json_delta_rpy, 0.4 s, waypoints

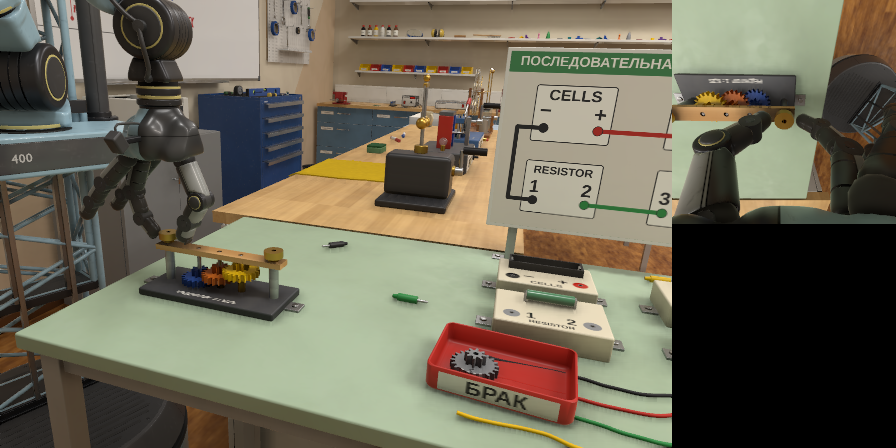R 580 -2 916, -1 0 -100, -94 -33 1, 33, tips 0 -29 175, 30 125 157, 0 27 178, -30 124 157. Camera 1235 -385 1148, -62 73 -29, 76 65 3

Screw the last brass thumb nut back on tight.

{"arm": {"position": {"x": 0.1, "y": 0.1, "z": 1.3}, "rotation": {"roll": 0.0, "pitch": 0.0, "yaw": -1.6}, "grip": 0.16, "thumb": {"thumb_x": 0.0, "thumb_y": 3.0, "thumb_z": 0.0}, "index": {"index_x": 0.0, "index_y": -0.5, "index_z": 0.5}, "middle": {"middle_x": 0.0, "middle_y": -5.0, "middle_z": 0.0}, "ring": {"ring_x": 0.0, "ring_y": 0.0, "ring_z": 0.6}}}
